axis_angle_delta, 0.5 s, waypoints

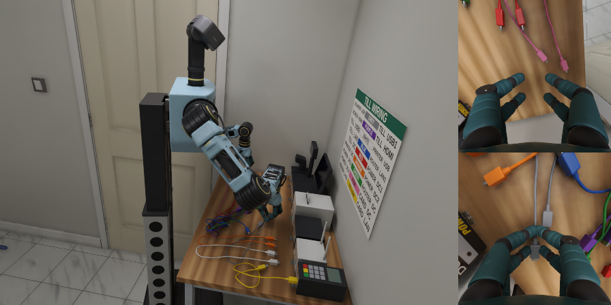R 380 -105 38, -1 0 -100, -80 59 1, 0, tips 19 -2 131, 19 7 132, -19 14 130, -19 -13 130. L 299 226 103, 0 1 -100, -84 54 0, 30, tips 18 23 131, 19 -23 131, -19 -23 131, -19 23 131. Base. Camera 71 -1097 798, 10 90 -41, 99 -9 6

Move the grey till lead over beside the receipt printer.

right position: 3.8 9.9 -0.4; rotation: 0.02 -0.07 1.00 7.9; gripper: 0.0; thumb: 0.0 2.8 -2.1; index: 0.0 -4.2 -3.5; middle: 0.0 -3.9 -2.8; ring: 0.0 3.8 -2.8
left position: 0.0 0.0 0.0; rotation: -0.71 0.70 -0.01 0.1; index: 0.0 0.0 0.0; middle: 0.0 0.0 -0.1; ring: 0.0 0.1 -0.1
base: 0.0 0.0 0.0
